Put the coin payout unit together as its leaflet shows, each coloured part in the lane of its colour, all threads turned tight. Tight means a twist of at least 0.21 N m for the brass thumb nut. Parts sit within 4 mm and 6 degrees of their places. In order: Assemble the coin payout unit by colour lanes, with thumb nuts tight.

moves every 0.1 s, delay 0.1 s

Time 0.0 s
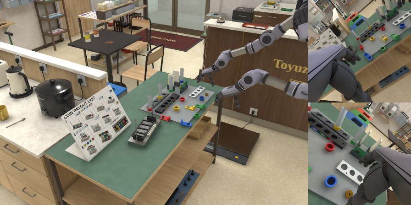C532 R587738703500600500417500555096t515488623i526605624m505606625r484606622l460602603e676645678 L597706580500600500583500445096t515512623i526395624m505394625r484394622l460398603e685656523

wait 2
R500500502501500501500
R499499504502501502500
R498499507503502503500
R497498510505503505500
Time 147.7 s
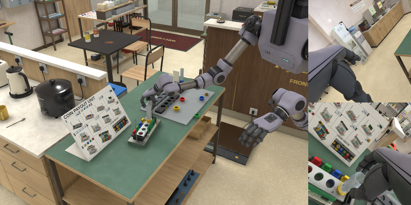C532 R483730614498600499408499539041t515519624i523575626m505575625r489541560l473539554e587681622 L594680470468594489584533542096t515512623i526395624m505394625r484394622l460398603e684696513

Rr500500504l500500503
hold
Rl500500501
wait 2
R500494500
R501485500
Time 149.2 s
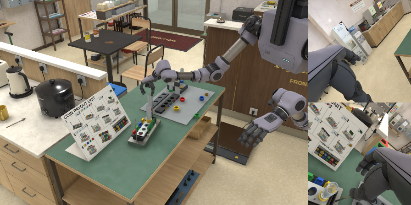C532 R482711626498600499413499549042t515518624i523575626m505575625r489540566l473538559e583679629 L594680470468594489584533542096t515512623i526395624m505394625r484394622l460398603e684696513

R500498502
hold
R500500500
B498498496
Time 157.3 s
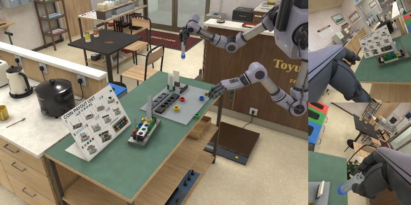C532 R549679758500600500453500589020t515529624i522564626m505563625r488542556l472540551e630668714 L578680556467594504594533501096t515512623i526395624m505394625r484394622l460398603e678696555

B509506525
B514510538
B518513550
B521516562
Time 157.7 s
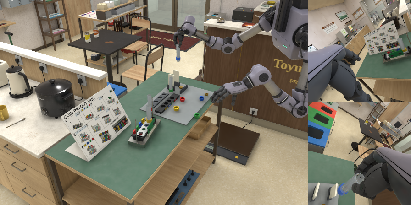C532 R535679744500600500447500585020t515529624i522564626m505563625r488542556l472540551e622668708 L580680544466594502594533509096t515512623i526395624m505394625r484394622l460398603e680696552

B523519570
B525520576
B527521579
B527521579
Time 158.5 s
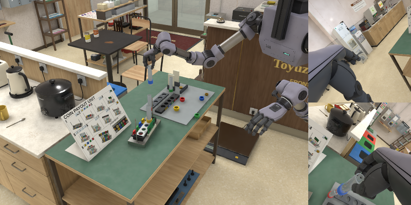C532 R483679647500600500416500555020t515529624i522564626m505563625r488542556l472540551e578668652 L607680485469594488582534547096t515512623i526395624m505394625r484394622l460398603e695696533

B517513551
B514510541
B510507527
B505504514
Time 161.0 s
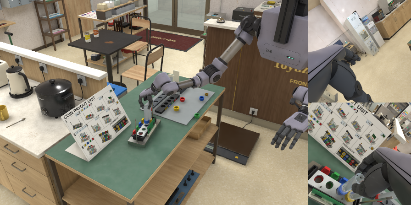C532 R479723604498600498408499540020t515529624i522564626m505563625r488542556l472540551e580680623 L623680467471594483574533559096t515512623i526395624m505394625r484394622l460398603e703696527

hold
R500500500
R500500501
hold
R500500501
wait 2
R499501500499499500500
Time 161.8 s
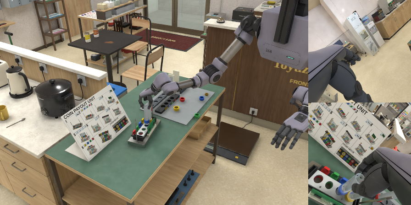C532 R479723604498600498408499540020t515529624i522564626m505563625r488542556l472540551e580680624 L623680467471594483574533559096t515512623i526395624m505394625r484394622l460398603e703696527

R499503500
R499504500
R499505500
R499504500
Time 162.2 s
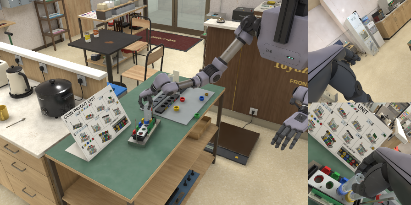C532 R479725604498600497408500539020t515529624i522564626m505563625r488542556l472540551e580680624 L623680467471594483574533559096t515512623i526395624m505394625r484394622l460398603e703696527

R500504500
R500503500
R500503500
hold
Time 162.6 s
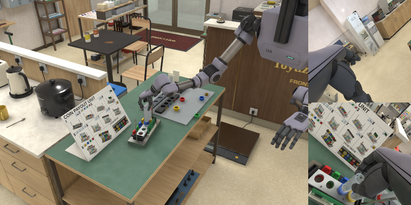C532 R478726604498600497408500539019t515529624i522564626m505563625r488542556l472540551e580680624 L623680467471594483574533559096t515512623i526395624m505394625r484394622l460398603e703696527

R500501500
R500502500
R500504500
R500504500
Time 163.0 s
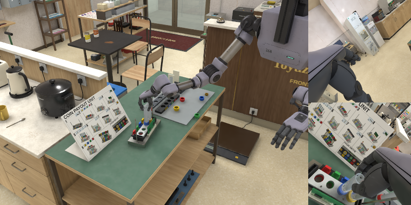C532 R478727604498600497408500539019t515529624i522564626m505563625r488542556l472540551e580680624 L623680467471594483574533559096t515512623i526395624m505394625r484394622l460398603e703696527

R500504499
R500505500
R500505500
R500504500
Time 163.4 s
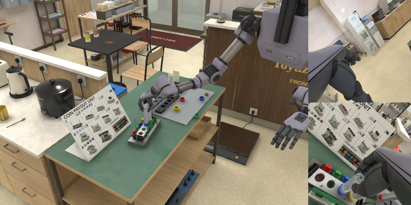C532 R478729604498600497408499539020t515529624i522564626m505563625r488542556l472540551e580680623 L623680467471594483574533559096t515512623i526395624m505394625r484394622l460398603e703696527

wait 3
Rt502512497i499492498m500495498
Rt501500500i500499500m500499500
Rt500499500i500501500m500501500
hold
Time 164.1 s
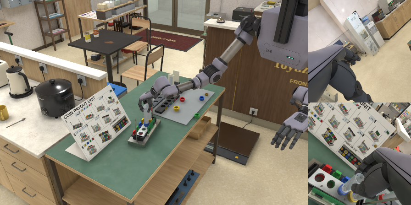C532 R478729604498600497408499539021t516528624i522564626m505564625r488542556l472540551e580680623 L623680467471594483574533559096t515512623i526395624m505394625r484394622l460398603e703696527

Rt499500500i500501500m500501500
Ri500501500m500501500
R500500500t500496500i501505500m500505500
Rt500492499i501509499m500510500r500498505l500499504
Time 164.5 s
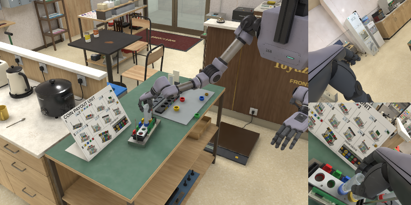C532 R478730604498600497408499539025t515526625i522566626m505566625r488542556l472540551e580680623 L623680467471594483574533559096t515512623i526395624m505394625r484394622l460398603e703696527

Rr500497506
Rt500496500m500504500r500498506l500499505
Ri500501500r500500505l500499504
Rr500501504l500499504
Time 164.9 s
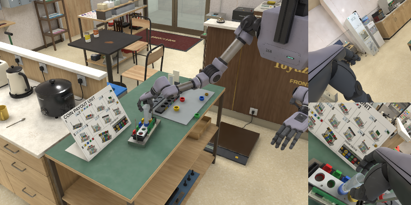C532 R478730604498600497408500539041t515519624i523575625m505575625r489540562l473539556e580680623 L623680467471594483574533559096t515512623i526395624m505394625r484394622l460398603e703696527

Rt500501500
hold
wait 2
R500494500
R500484500
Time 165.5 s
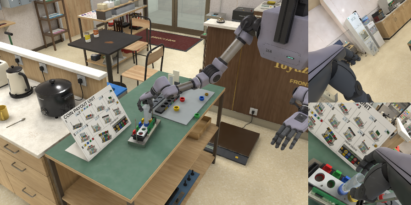C532 R478730604498600497408499539040t515519624i523574625m505574625r489541565l473538559e580680623 L623680467471594483574533559096t515512623i526395624m505394625r484394622l460398603e703696527

R499472500
R498464499
R497463497
R496467496501501499500
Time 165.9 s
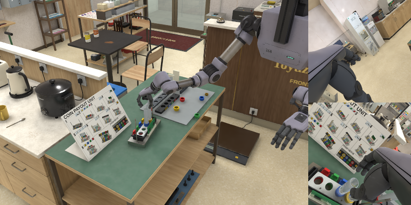C532 R478720604498600497408499539040t515519624i523574625m505574625r489541565l473538559e579679624 L623680467471594483574533559096t515512623i526395624m505394625r484394622l460398603e703696527

R497477497
R498488498
hold
hold
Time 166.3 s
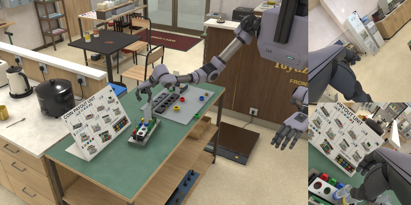C532 R477710603498600498408499540040t515519624i523574625m505574625r489541565l473538559e576677623 L623680467471594483574533559096t515512623i526395624m505394625r484394622l460398603e703696527

hold
B497498496
B490494485
B478488469
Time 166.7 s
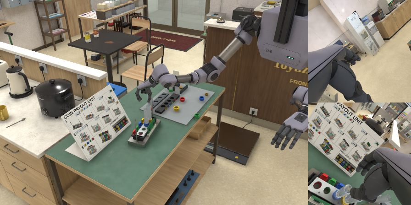C532 R477710603499600498408500540040t515519624i523574625m505574625r489541565l473538559e576677623 L623680467471594483574534559096t515512623i526395624m505394625r484394622l460398603e703696527

B466482453
B457478441
R501500501 B451475432
B448474427
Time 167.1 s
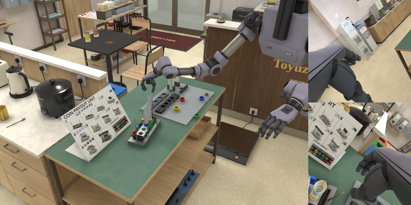C532 R485710639498600498414500551040t515519624i523574625m505574625r489541565l473538559e586677647 L614680487469594486580533549096t515512623i526395624m505394625r484394622l460398603e700696537

B448474426
B450475429
B455477437
B464481450
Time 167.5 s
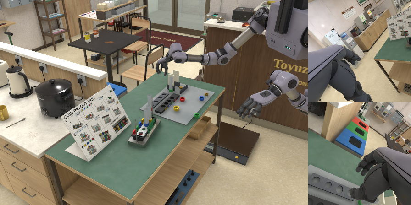C532 R510710698498600498426500567040t515519624i523574625m505574625r489541565l473538559e610677685 L604680522467594493589533532096t515512623i526395624m505394625r484394622l460398603e698696553

B476487465
B487493481
hold
hold
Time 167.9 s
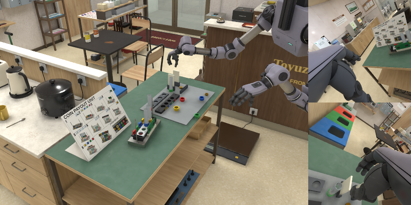C532 R528710728498600498434500575040t515519624i523574625m505574625r489541565l473538559e626677703 L602680542467594497592533522096t515512623i526395624m505394625r484394622l460398603e699696563

hold
hold
hold
hold
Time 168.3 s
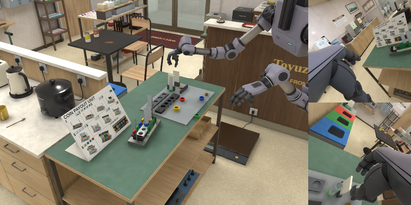C532 R527710727498600499434500575040t515519624i523574625m505574625r489541565l473538559e625677702 L601680542466594497592533522096t515512623i526395624m505394625r484394622l460398603e699696562

R499501499
R495509496501500499500
R491518492501500498500
R491524492
R495524495
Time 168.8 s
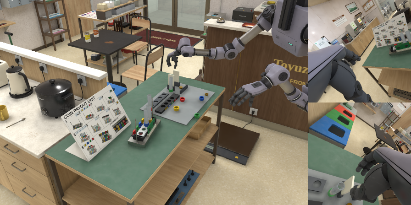C532 R526712726499600499434500575040t515519624i523574625m505574625r489541566l473538559e624675700 L602680542466594497592533522096t515512623i526395624m505394625r484394622l460398603e700696562

R498520498501500500500
R499513499
R499506500
hold
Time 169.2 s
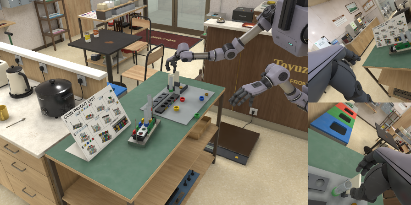C532 R524721724500600500434500575040t515519624i523574625m505574625r489541565l473538559e622675698 L602680542466594497592533522096t515512623i526395624m505394625r484394622l460398603e700696562

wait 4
R500500499
hold
hold
hold
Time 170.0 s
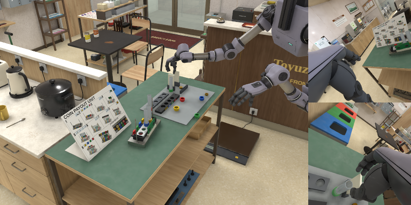C532 R524722724500600500434500575040t515519624i523574625m505574625r489541565l473538559e622675697 L602680542466594497592533522096t515512623i526395624m505394625r484394622l460398603e700696562

R500508500
R500517500
R500524500
R500525500499500500500
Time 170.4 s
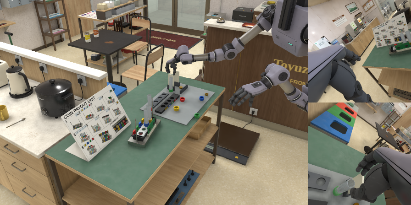C532 R524726724500600500434500575040t515519624i523574625m505574625r489541565l473538559e622675697 L602680542466594497592533522096t515512623i526395624m505394625r484394622l460398603e700696562

R500523500
R500519500
R500513500
R500508500
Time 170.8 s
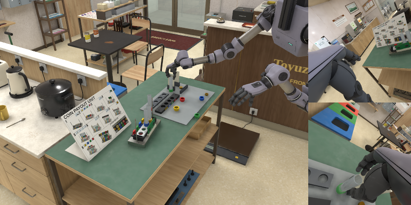C532 R524735724500600499434501575040t515519624i523574625m505574625r489541566l473538559e621673696 L602680542466594497592533522096t515512623i526395624m505394625r484394622l460398603e700696562

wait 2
R500500500
hold
Rt500501500i500499500m500499500
Rt500505500i500495500m500495500
Rt500508500i499492500m500492500
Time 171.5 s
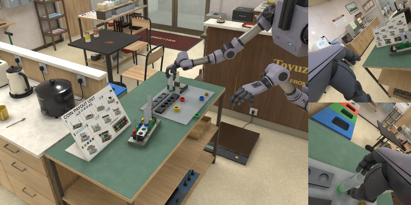C532 R524737724500600499434501575040t515519624i523574625m505574625r489541565l473538559e621673696 L602680542466594497592533522096t515512623i526395624m505394625r484394622l460398603e700696562

Rt500510500i499490500m500490500
Rt500511500i499489500m500490500
Rt500502500i500498500m500499500
Rt502511497i500496498m500497498r500500498l500500499
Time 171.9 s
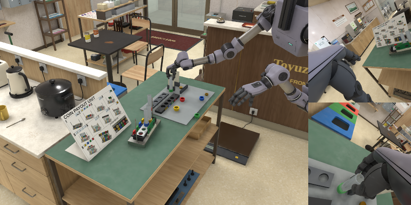C532 R524736724500600499434501575021t515528625i522564626m505564625r489541565l473538559e621673696 L602680542466594497592533522096t515512623i526395624m505394625r484394622l460398603e700696562

Rt503521492i499492496m500493496r500500497l500500497
R500498500t503523491i499488496m500490495
R500487500t502523492i499486496m500488496r500500497l500500498
R500475500t502521493i499485496r500500497l500500498
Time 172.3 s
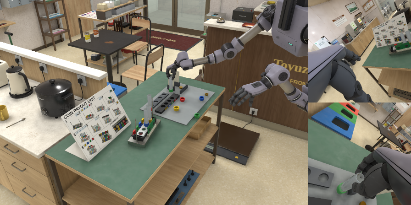C532 R524737724500600499434501575018t515531624i522565625m505564625r489541563l473538557e621673696 L602680542466594497592533522096t515512623i526395624m505394625r484394622l460398603e700696562

R499461500l500500498
R499453500t502522492m500489495r500501497l500500498
R499446500
R499446500i499487495r500501497l500501498
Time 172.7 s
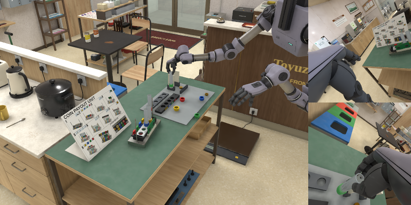C532 R524722724500600500434500575018t515530624i522564625m505563625r488541559l473538554e622675698 L602680542466594497592533522096t515512623i526395624m505394625r484394622l460398603e700696562

R498445499
R498444499
R498445498t502523492i499488496r500501499l500501498
R497447498
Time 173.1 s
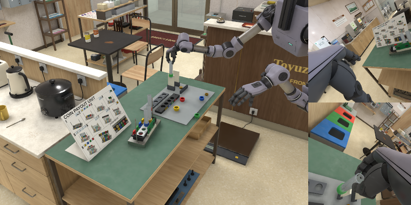C532 R524703724500600500434500575018t515530624i522563625m505563625r488542557l473539552e620672699 L602680542466594497592533522096t515512623i526395624m505394625r484394622l460398603e700696562

R497455499
R498462499
R499479499
R500492500
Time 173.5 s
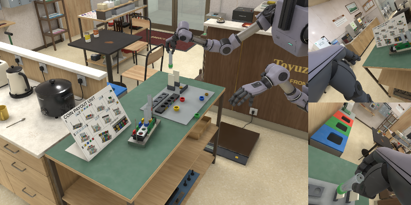C532 R523681723500600499434500575018t515530624i522564625m505563625r488543556l472540551e614666699 L601680542466594497592533522096t515512623i526395624m505394625r484394622l460398603e700696562

R500500500
hold
B501501501
B506504509
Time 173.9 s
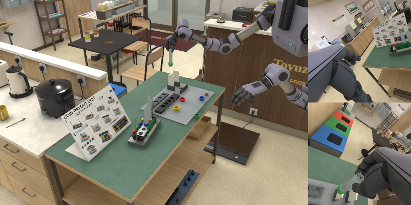C532 R523679723500600499434501575018t515530624i522564625m505563625r488543556l472540551e613665698 L602680542466594497592533522096t515512623i526395624m505394625r484394622l460398603e700696562

B516510522
B527517539
B537524554
B544530565
